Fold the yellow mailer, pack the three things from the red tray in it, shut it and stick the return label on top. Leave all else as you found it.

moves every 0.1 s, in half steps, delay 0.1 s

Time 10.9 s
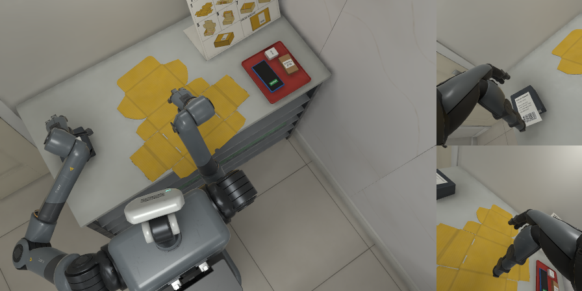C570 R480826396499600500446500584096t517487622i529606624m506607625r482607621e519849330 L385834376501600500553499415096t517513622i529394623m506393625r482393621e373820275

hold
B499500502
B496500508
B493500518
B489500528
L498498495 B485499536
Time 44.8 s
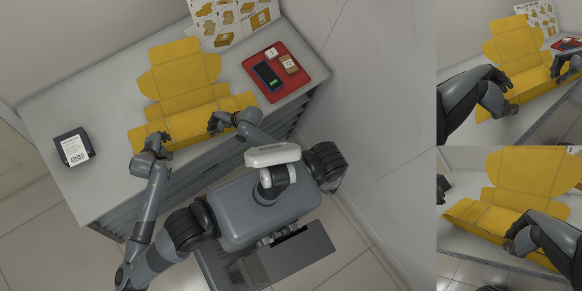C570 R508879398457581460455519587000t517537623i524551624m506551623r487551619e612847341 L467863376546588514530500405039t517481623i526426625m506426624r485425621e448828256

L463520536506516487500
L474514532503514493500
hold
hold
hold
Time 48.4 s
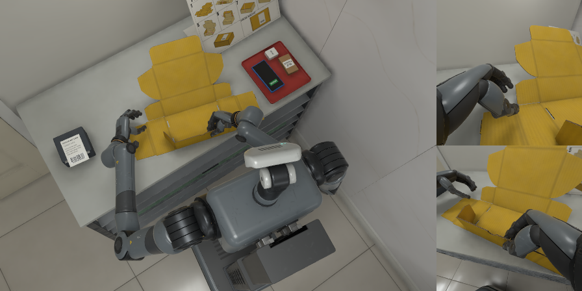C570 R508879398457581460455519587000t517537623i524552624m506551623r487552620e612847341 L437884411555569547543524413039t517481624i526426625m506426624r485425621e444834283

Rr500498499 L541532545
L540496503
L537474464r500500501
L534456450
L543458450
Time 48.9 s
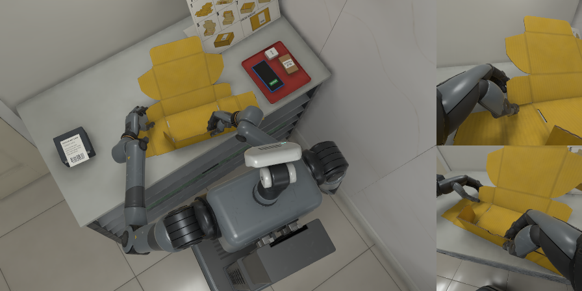C570 R508879399457581460455520587000t517537623i524552624m506551623r487551620e612847341 L446885414554570547544524413039t517481624i526425625m506426624r485425621e449838287

L557466463
L567474480
L569484508
L559486525t500502500i500498500m500497501r500498500
L517468506t500510500i501491500m500492501r499492500
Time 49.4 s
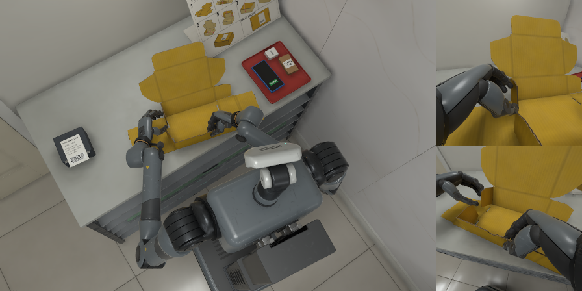C570 R508879398457581460455520587000t517537623i524552624m506551623r487552620e612847341 L461878409554570547544525414038t516480624i526425625m506426624r485425621e460843277

L471446473499500497500t500517499i502484499m500487500r499487500
L445444452492494489500t500518500i502478499m500484500r499485500
L443454451483488479500t500518499i502481499m500482499r498483500
L453472463479484470500t500516499i501488500m500482499r498482500
L463488471476482467500t500513498i501494500m500486499r499488500
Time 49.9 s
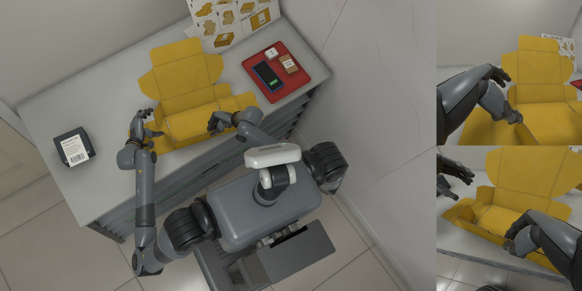C570 R508879398457581460455519587000t517537623i524552624m506551623r487552620e612847341 L453865400558567545551513415084t517503624i528400624m506404625r483405622e458841271

L466496473472480465500r499492499
L466498473471482467500i500497499m500496500
L468496474473482468500
L467496476473480468500
L468498474473480468500i500499500r500499500
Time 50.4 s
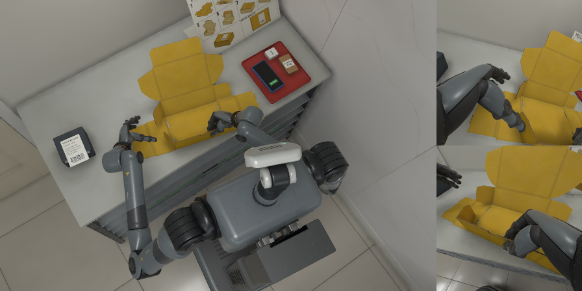C570 R508879398457581460455519587000t517537623i524552624m506551623r487552620e612847341 L444864393571557541563474427096t516513622i529395623m506393624r482394621e456839270

L468498474474482466500
L468498474474482466500
L468498474471480467500
Rm500492497r500499500 L471498473471482467500
R500504500497500501500 L471496473473482468500
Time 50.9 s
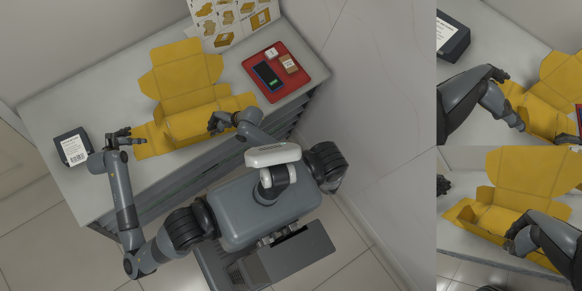C570 R508879398457581460455519587000t517537623i524552624m506551623r487552620e612847341 L436863385579544542561438450096t516513622i529394623m506393624r482393621e452837270

R501490503492500503500 L469496472473480468500
R502472510485500504500 L469498472473480468500
R503460517480500506500 L471502473474482466500
R503460517479500508500 L474508475474482466500
R502474510486500507500 L481522480473482468500
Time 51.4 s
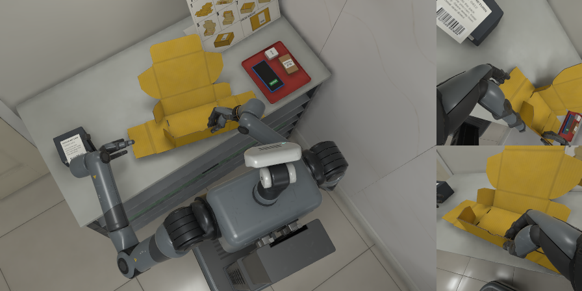C570 R509873400454575451455527585000t517538623i524552624m506551624r487552621e611847345 L428862378583529548543413478096t516513622i529394623m506393624r482393621e448835271

L487538485473482468500
L497560492474480466500
L506570501475482468500
L525550516482490481500
L540518532494496495500
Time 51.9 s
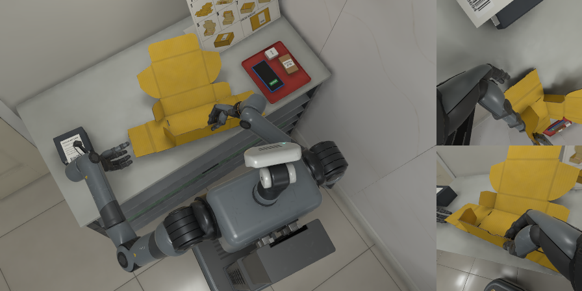C570 R509870401453572449454530584000t517538623i524552624m506551624r487552621e611847347 L427875376581516556516401505096t516513622i529394623m506393624r482393621e447835276

L548504538
L550500539
L548500538
R500504500 L545500536
R499518493505500498500 L530500525501500498500
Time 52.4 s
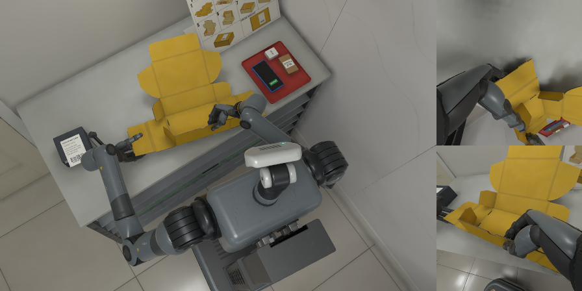C570 R509871401453572449454530584000t516538623i524552624m506551624r487552621e611847347 L440876386581517557516401507096t516513622i529394623m506393624r482393621e450838280

R498534486513500495500 L513500510502500496500
R497542483519500493500 L504500502502500496500
R496540485518500495500 L502498501502500496500
R498526490510500498500i499491496r500497499 L501500503502500496500
R499512497503500499500
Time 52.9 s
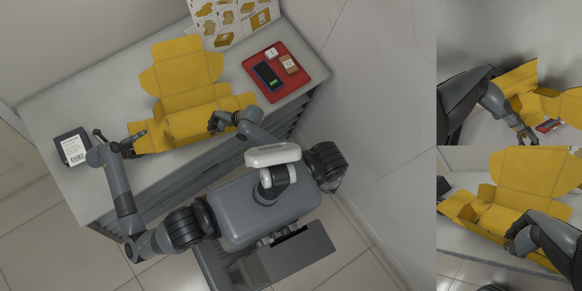C570 R508879398456580459455520587000t516537623i524552624m506552624r487552621e612847342 L443876389581513557513401505096t516513622i529394623m506393624r482393621e451839282

hold
hold
R503510493511502505500
R507510486524504509500 L500498504
R509512480530506512500 L498496519502504496500
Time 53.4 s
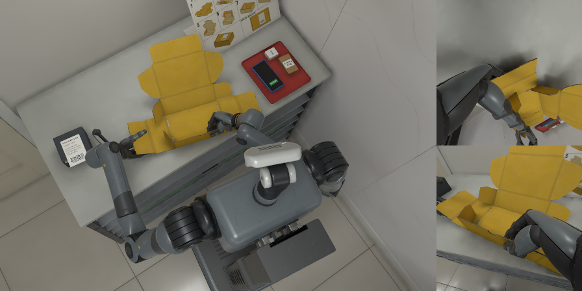C570 R508879398454582466456511589000t516538623i524552624m506552624r487552621e613847339 L443876389581513557512401505096t516513622i529394623m506393624r482393621e452839283

R509512480532506513500t504529485r500497499 L497494534502506490500
R508514482532506513500 L503480530506504483500
R508514484530506512500 L510466516509502476500
R506512487519504507500 L520462509510500474500
R503510495504502502500 L531466510507500475500r500502501
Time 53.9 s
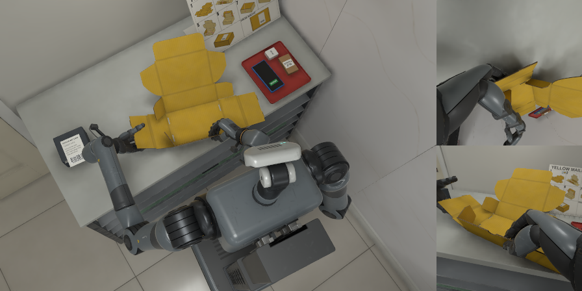C570 R510880394444582494461480590000t517538622i524552624m506552624r487552621e615844319 L443870394584498555498400499096t516513622i529394623m506392624r482391620e450839289

R499508506486498496500 L540478514507500477500
R496506514473496492500 L543490518508500479500r500503501
R496506518468496489500 L535502514505500485500
R495508515466496488500 L522508510
R495508515466496488500 L514510507502500496500
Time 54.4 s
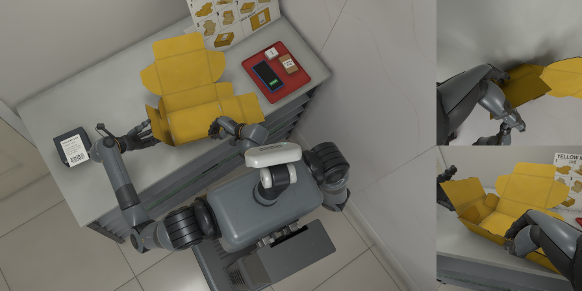C570 R509879396448583480458495591000t517538622i524552624m506552624r487552621e615845326 L453866397582481554481402494096t516513622i529394623m506392624r482394621e455842291

R496508514468494487500 L513510506502500496500
R497508507477496492500 L513510506500498496500
L513510506500498496500
L510506502
Lr500499500
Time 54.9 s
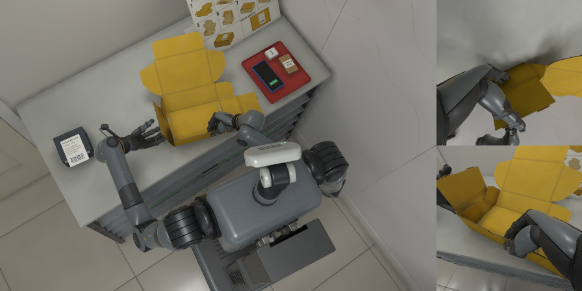C570 R508879398454582465456513589000t517538622i524552624m506552624r487552621e613846338 L456868398581478554478403493096t516513622i529394623m506392624r482395621e457843292

hold
Lr500498500
R502510496 L501500498
R507510490496494498500 L507500486500494500500
R513508486496490498500 L514500471500490500500
R517508482496488498500 L518500462500488500500
R517510483496488498500 L519498465501488498500
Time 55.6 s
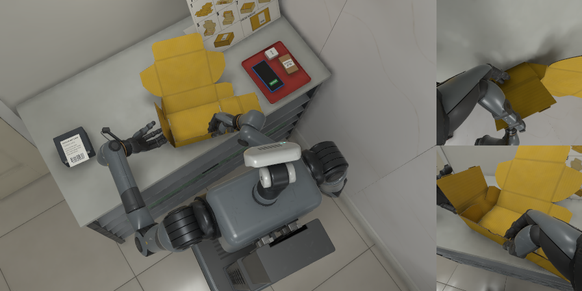C570 R510879397456582464453513587000t517538622i524553624m506552624r487551621e615846339 L457868395579478557479403493096t516513622i529394623m506392624r482392621e459844287

R512510488 L512498479
R505508494496496500500
Lr500502500
hold
Lr500503500
